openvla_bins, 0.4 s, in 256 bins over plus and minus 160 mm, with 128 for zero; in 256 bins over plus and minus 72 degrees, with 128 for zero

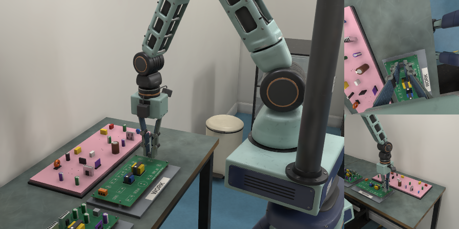R -67 109 1242, 0 92 39, 92 16 -37, 14. Base. Camera 630, 0 -92 -39

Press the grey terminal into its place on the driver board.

128 129 129 128 128 128 0 128 128 128
